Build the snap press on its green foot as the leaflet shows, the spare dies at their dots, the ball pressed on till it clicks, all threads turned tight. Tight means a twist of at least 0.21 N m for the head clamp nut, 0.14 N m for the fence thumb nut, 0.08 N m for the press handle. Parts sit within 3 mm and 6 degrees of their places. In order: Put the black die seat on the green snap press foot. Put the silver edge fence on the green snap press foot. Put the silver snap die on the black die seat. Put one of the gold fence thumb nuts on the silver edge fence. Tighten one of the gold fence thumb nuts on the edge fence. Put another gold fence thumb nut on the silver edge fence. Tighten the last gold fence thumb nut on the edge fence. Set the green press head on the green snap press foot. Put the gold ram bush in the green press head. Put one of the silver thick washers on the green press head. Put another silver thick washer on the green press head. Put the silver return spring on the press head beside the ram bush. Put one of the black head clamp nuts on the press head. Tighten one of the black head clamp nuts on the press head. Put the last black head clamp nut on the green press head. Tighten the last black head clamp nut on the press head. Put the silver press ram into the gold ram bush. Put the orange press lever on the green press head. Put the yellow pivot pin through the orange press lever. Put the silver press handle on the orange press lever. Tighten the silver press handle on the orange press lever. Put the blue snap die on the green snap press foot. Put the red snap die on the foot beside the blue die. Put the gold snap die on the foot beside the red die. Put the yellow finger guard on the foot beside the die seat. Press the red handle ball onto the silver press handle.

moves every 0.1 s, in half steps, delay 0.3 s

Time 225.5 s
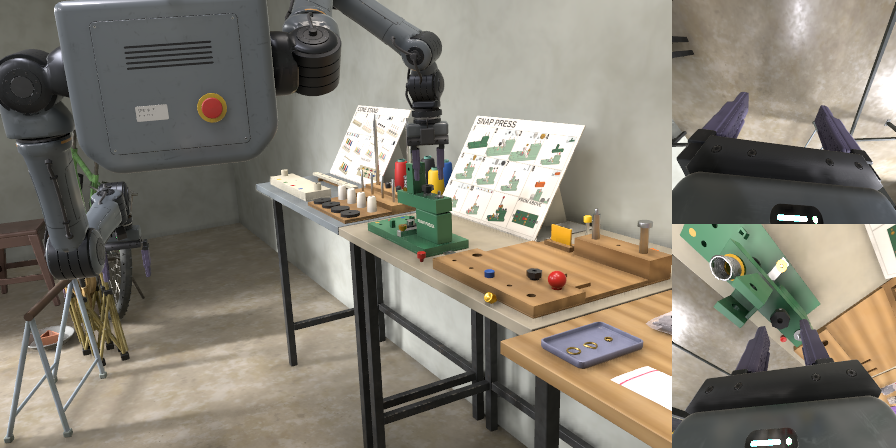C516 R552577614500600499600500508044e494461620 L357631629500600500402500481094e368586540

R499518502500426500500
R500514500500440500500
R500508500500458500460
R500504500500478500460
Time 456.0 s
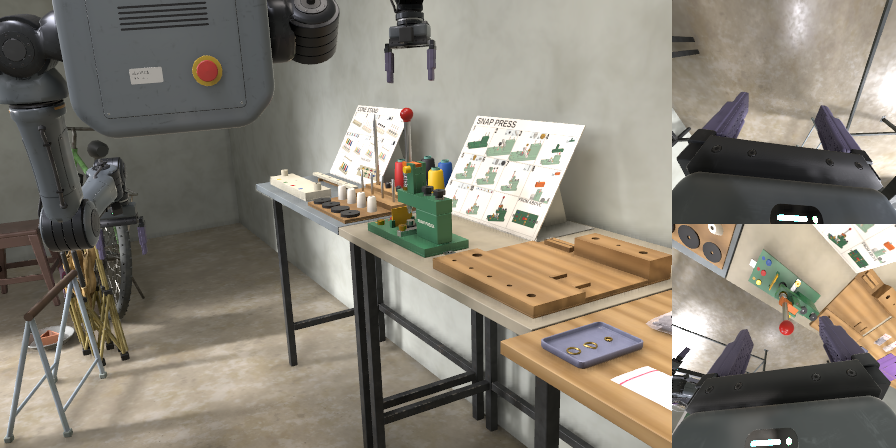C516 R548520646496599487594499466093e489433612 L357616629500600500402500481094e368571540

done
